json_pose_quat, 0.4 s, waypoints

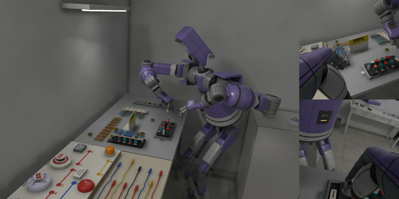R 300 -65 949, -23 -15 -96, -56 83 0, 2, tips 15 34 124, 16 57 125, 7 45 62, -11 43 55. L 362 298 1062, -27 -32 -91, -76 65 0, 96, tips 15 12 123, 21 -106 124, 4 -106 125, -13 -107 122. Base. Camera 1111 1274 1582, -42 -84 -35, -90 43 5
{"right": {"position": [0.300, -0.065, 0.949], "rotation": [0.132, 0.293, -0.946, 0.040], "gripper": 0.002, "thumb": [0.015, 0.034, 0.124], "index": [0.016, 0.057, 0.125], "middle": [0.007, 0.045, 0.062], "ring": [-0.011, 0.043, 0.055]}, "left": {"position": [0.362, 0.298, 1.062], "rotation": [0.196, 0.411, -0.886, 0.091], "gripper": 0.096, "thumb": [0.015, 0.012, 0.123], "index": [0.021, -0.106, 0.124], "middle": [0.004, -0.106, 0.125], "ring": [-0.013, -0.107, 0.122]}, "base": [0.000, 0.000, 0.000]}

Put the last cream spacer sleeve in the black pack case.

{"right": {"position": [0.300, -0.046, 0.933], "rotation": [0.124, 0.338, -0.932, 0.043], "gripper": 0.000, "thumb": [0.016, 0.042, 0.122], "index": [0.017, 0.049, 0.123]}, "left": {"position": [0.361, 0.297, 1.062], "rotation": [0.191, 0.417, -0.884, 0.091]}}
